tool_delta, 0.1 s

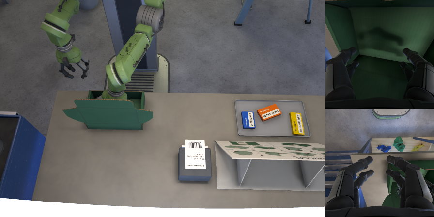R -359 958 655, 4 100 -8, 100 -4 -2, 30, tips 18 -23 147, 18 24 147, -18 23 147, -18 -23 146. L -212 1015 495, -24 96 -12, 97 24 -2, 106, tips 19 61 147, 18 -62 147, -18 -61 147, -18 61 147. Base. Camera 1898, 0 89 45, 100 0 0

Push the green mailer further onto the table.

R500500500500500500501t500500500i500500501m500501500r500500500 L506508486500502499495t500498500i500504500m500504500r500495500 B500500500
